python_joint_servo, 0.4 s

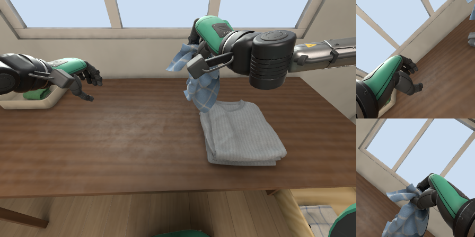R joints -37 121 49 139 17 -54 103, 502 -107 1197, 69 17 -70, 68 17 71, 0, tips 16 35 124, 21 51 126, 4 50 126, -13 47 122, -27 49 109. L joints 35 51 -18 127 45 -73 26, 512 185 1094, 33 -10 -94, -89 30 -34, 39, tips 15 -20 124, 21 -74 125, 4 -74 125, -12 -75 122, -28 -76 109. Torso joints 297. Base. Head -8 42. Camera 114 -12 1354, 68 -10 -72, -14 -99 1
right.servo_j([-0.638, 2.115, 0.851, 2.420, 0.290, -0.938, 1.796])
right.gripper.move(0.000)
right.move_thumb(0.016, 0.035, 0.124)
right.move_index(0.021, 0.051, 0.126)
right.move_middle(0.004, 0.050, 0.126)
right.move_ring(-0.013, 0.047, 0.122)
right.move_little(-0.027, 0.049, 0.109)
left.servo_j([0.616, 0.886, -0.320, 2.219, 0.787, -1.266, 0.451])
left.gripper.move(0.039)
left.move_thumb(0.015, -0.020, 0.124)
left.move_index(0.021, -0.074, 0.125)
left.move_middle(0.004, -0.074, 0.125)
left.move_ring(-0.012, -0.075, 0.122)
left.move_little(-0.028, -0.076, 0.109)
torso.move(0.297)
base.move(0.000, 0.000, 0.000)
head.move(-0.140, 0.734)

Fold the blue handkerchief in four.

right.servo_j([-0.639, 2.111, 0.849, 2.418, 0.288, -0.934, 1.794])
right.move_thumb(0.017, 0.053, 0.118)
right.move_index(0.020, 0.039, 0.121)
right.move_middle(0.004, 0.044, 0.123)
right.move_ring(-0.013, 0.048, 0.122)
right.move_little(-0.027, 0.050, 0.109)
left.servo_j([0.620, 0.882, -0.325, 2.217, 0.784, -1.268, 0.452])
left.move_index(0.021, -0.075, 0.126)
left.move_little(-0.028, -0.075, 0.109)
base.move(-0.007, 0.097, -0.046)
